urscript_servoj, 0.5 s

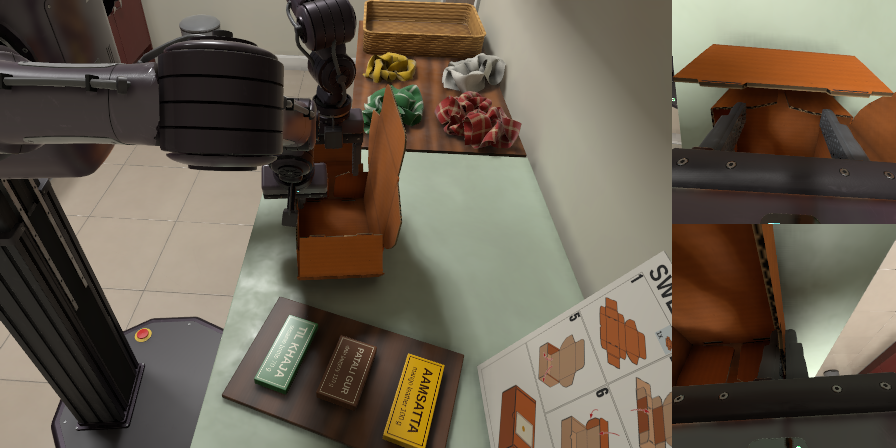R joints 100 21 -126 109 -29 2 85, 399 52 47, 0 47 -88, -100 0 -1, 3. L joints 102 27 -114 100 -70 6 71, 471 106 83, 2 0 -100, 100 0 2, 77. Torso joints 734. Base. Camera 420 -657 641, 6 73 -68, 100 -6 1
servoj([1.7533, 0.3614, -2.1934, 1.9015, -0.5056, 0.0269, 1.4864]) # right
rq_move(249) # right
servoj([1.7734, 0.4793, -1.9899, 1.7444, -1.2142, 0.1009, 1.2464]) # left
rq_move(77) # left
set_torso([0.734])
set_base([0.000, 0.000, 0.0000])

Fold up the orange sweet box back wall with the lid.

servoj([1.8895, 0.4158, -2.1251, 2.0177, -0.6440, 0.0782, 1.6638]) # right
rq_move(163) # right
servoj([1.7537, 0.4725, -2.0009, 1.7275, -1.2053, 0.1013, 1.2365]) # left
rq_move(75) # left
set_base([0.000, 0.000, -0.0004])
